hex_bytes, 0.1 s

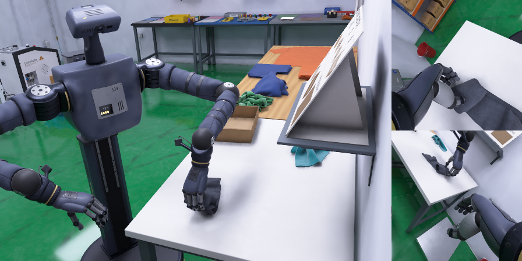R -362 668 832, 17 98 2, 98 -17 13, 52, tips 15 13 125, 21 80 125, 4 80 125, -13 81 122, -27 83 109. L -46 727 997, 21 94 26, 57 -34 75, 42, tips 15 -18 125, 21 -75 125, 4 -75 125, -13 -76 122, -28 -78 109. Base. Camera 1575, -3 42 91, 100 8 0

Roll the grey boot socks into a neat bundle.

8008008008008008007498008008008008008008008008008008008008008008008027E48427EF7FA8228EF800800800800800800800800800800800800800800800800800800
